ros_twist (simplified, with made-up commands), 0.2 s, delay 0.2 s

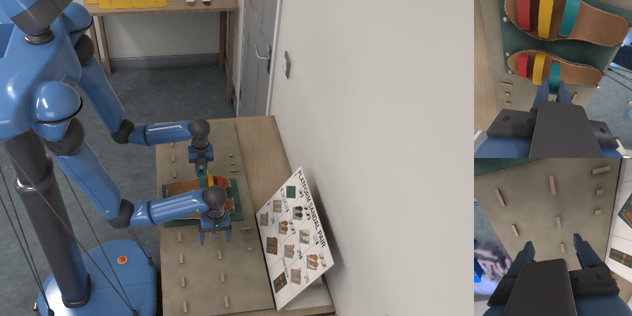R 496 -265 129, 0 0 -100, 100 0 0, 80. L 478 61 133, 0 0 -100, -100 -2 0, 19. Base. Camera 378 -1263 1526, 13 70 -70, 99 -14 4

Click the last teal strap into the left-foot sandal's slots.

right_twist: {linear: {x: 0.000, y: 0.000, z: 0.000}, angular: {x: 0.00, y: 0.00, z: 0.00}}
right_gripper: {position: 0.080}
left_twist: {linear: {x: -0.003, y: -0.001, z: 0.001}, angular: {x: 0.00, y: 0.00, z: 0.00}}
left_gripper: {position: 0.000}
cmd_vel: {linear: {x: 0.000, y: 0.000}, angular: {z: 0.00}}
